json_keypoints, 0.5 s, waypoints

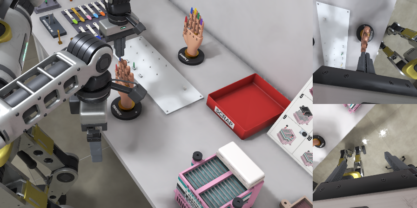R 296 -274 1157, 0 0 -100, 0 -100 0, 110. L 355 150 1035, 0 0 -100, -89 -45 0, 1. Base. Camera 334 -767 1758, 11 68 -72, 99 -10 6
{"right": {"points": [295.8, -274.0, 1276.8, 296.0, -208.9, 1156.9, 295.8, -338.9, 1156.8]}, "left": {"points": [355.4, 150.1, 1154.8, 346.2, 145.5, 1034.8, 364.7, 154.9, 1034.8]}, "base": [0.0, 0.0, 0.000]}

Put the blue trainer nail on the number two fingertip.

{"left": {"points": [355.8, 150.3, 1135.0, 347.1, 145.8, 1015.0, 364.9, 154.9, 1015.0]}, "base": [-0.1, -0.1, 0.000]}
